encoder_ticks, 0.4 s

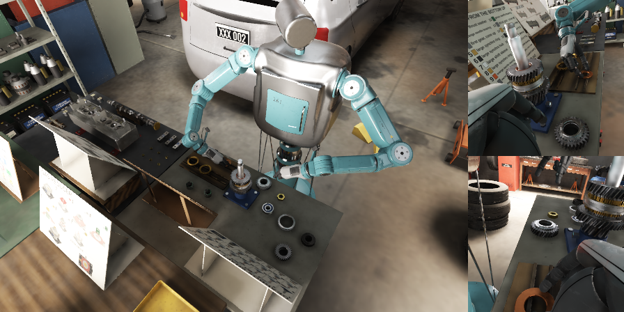R joints 34 47 -51 84 103 -72 -48, 342 -207 32, -50 16 -85, 31 95 0, 19, tips 16 23 125, 16 70 126, 6 44 69. L joints 31 54 -48 121 79 -54 4, 333 122 132, -35 -30 -89, -64 77 0, 59, tips 15 5 125, 15 -94 127, 6 -44 74. Torso joints 348. Base. Camera 1075 396 1105, -54 -40 -74, -56 83 -4
2432,2581,1469,3002,3217,1229,1497,19,16,23,125,16,70,126,6,44,69,2402,2667,1500,3422,2952,1428,2089,59,15,5,125,15,-94,127,6,-44,74,348,0,0,2048

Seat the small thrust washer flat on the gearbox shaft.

2438,2598,1476,3038,3221,1222,1527,4,18,48,117,19,45,117,6,44,64,2402,2668,1501,3422,2952,1428,2089,59,15,5,125,15,-98,125,6,-44,74,348,0,0,2048
